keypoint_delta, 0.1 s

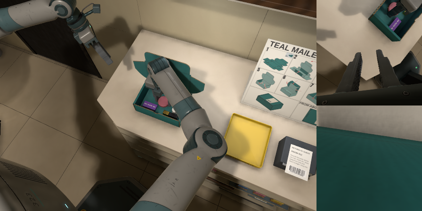R -53 916 479, 0 100 0, 91 0 -42, 55. L -272 716 583, 31 94 -15, 40 -27 -88, 31. Base. Camera 934, -8 89 44, 100 9 0

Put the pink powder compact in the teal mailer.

R500500500487500504513500494 L500500500513491468485510530 B500500500
